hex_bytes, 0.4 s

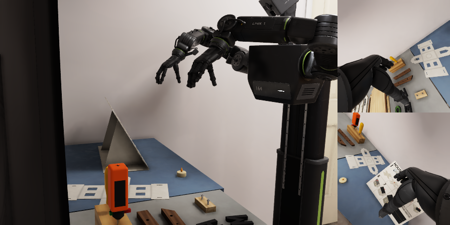R 6 119 1488, 0 100 0, -85 0 -53, 81, tips 13 -10 103, 18 89 104, 3 90 105, -11 90 102, -24 88 86. L 108 92 1073, 0 100 0, 85 0 53, 81, tips 13 10 103, 18 -89 104, 3 -90 105, -11 -90 102, -24 -88 86. Base. Camera 487, 0 17 99, 100 -1 0

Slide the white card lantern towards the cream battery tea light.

82F8298028077FC8010008008008008008008008008008008008008008008008007D07D78167F98047FF000800800800800800800800800800800800800800800800B05AC75BC
